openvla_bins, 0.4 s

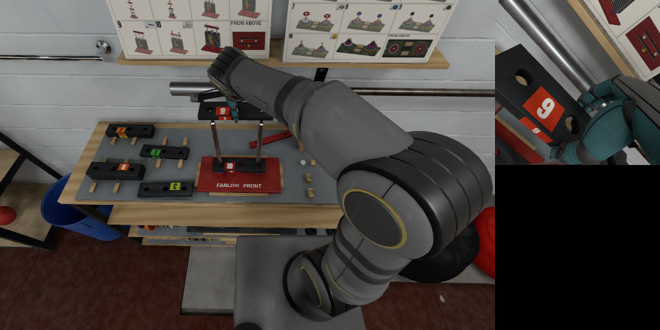R -29 -149 601, 4 54 84, 4 -84 54, 48, tips 12 9 105, 17 69 105, 3 71 105. Base. Head 0 57. Camera 787, 0 -54 -84

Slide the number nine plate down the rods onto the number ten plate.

128 146 156 128 128 128 107 128 128 128 128 128 128 128 128 128 128 128 128 128 128
